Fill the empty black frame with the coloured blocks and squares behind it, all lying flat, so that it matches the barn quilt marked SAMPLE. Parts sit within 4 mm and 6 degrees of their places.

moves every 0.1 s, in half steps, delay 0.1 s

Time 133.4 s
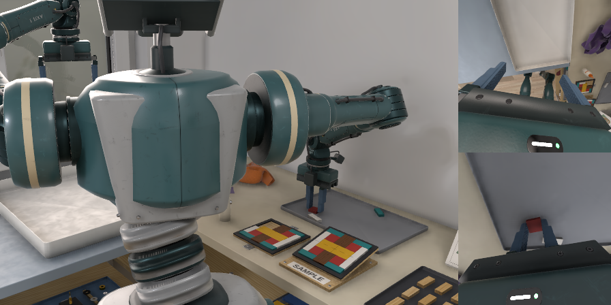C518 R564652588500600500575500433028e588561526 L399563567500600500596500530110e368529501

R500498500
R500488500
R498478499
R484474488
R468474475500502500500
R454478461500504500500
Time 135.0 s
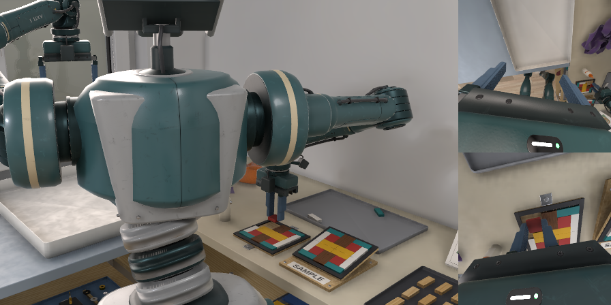C518 R531647560500600500567500426028e590561524 L399563567500600500596500530110e368529501

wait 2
R500500500
hold
R500506500
R500516500500502500500e495498508
R501520498
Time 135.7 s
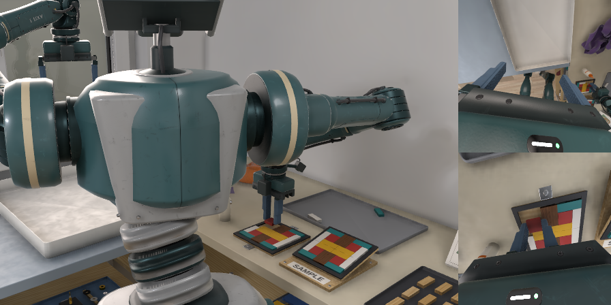C518 R530649559500600500567500426028e589561525 L399563567500600500596500530110e368529501

R500512496
R501504491
R500502493
R499502497500500500510
R500500500500500500506
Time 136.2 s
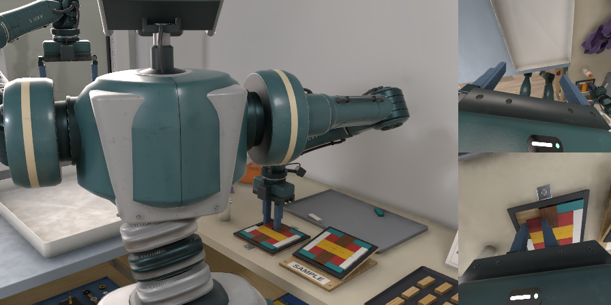C518 R530651558500600500567500425028e589562525 L399563567500600500596500530110e368529501

hold
hold
R500496500
R500486500
R510478504500502500522
